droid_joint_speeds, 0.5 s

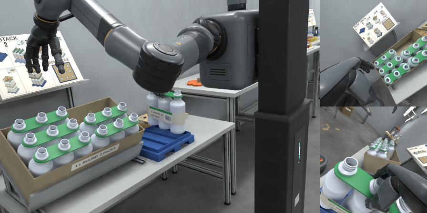R joints 43 55 -39 83 103 -70 -68, 607 -223 277, 7 6 -100, 4 100 6, 38, tips 17 17 123, 26 74 125, 6 70 124, -15 76 120. L joints -40 74 69 120 92 -84 7, 381 529 562, 0 0 -100, -100 0 0, 96, tips 17 13 122, 29 -106 123, 6 -107 125, -18 -107 121. Torso joints 659. Base. Camera -445 957 669, 65 -70 -28, -75 -66 -9

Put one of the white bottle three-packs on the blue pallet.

[0.02, -0.09, -0.02, -0.14, 0.01, -0.04, -0.10, 0.76, 0.000, 0.000, 0.000, 0.000, 0.000, 0.000, 0.000, 0.000, 0.000, 0.000, 0.000, 0.000, 0.00, 0.00, 0.00, 0.00, 0.00, 0.00, 0.00, 0.00, 0.000, 0.000, 0.000, 0.000, 0.000, 0.000, 0.000, 0.000, 0.000, 0.000, 0.000, 0.000, 0.000, 0.000, 0.000, 0.000]
